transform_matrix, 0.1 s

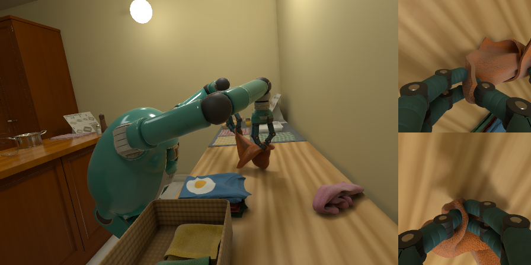R 550 8 913, -3 4 -100, -93 -37 1, 0, tips 0 -10 147, 12 7 149, -12 7 147. L 436 146 955, 23 -25 -94, 66 -67 34, 0, tips 0 9 146, 12 -4 147, -12 -3 147. Base. Camera 512 -887 1156, -24 95 -18, 97 22 -12
right matrix: 0.373 -0.927 -0.028 0.550 -0.926 -0.374 0.042 0.008 -0.050 0.010 -0.999 0.913; gripper: 0.000; thumb: 0.000 -0.010 0.147; index: 0.012 0.007 0.149; middle: -0.012 0.007 0.147
left matrix: 0.717 0.658 0.228 0.436 0.697 -0.674 -0.246 0.146 -0.008 0.336 -0.942 0.955; gripper: 0.000; thumb: 0.000 0.009 0.146; index: 0.012 -0.004 0.147; middle: -0.012 -0.003 0.147
base: 0.000 0.000 0.000

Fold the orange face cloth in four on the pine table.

right matrix: 0.368 -0.926 -0.080 0.555 -0.918 -0.376 0.127 0.023 -0.147 0.027 -0.989 0.889; thumb: 0.000 0.006 0.139; index: 0.012 -0.008 0.142; middle: -0.012 -0.006 0.142
left matrix: 0.717 0.658 0.230 0.449 0.697 -0.674 -0.246 0.149 -0.007 0.336 -0.942 0.958; thumb: 0.000 -0.010 0.137; index: 0.012 0.010 0.140; middle: -0.012 0.010 0.141
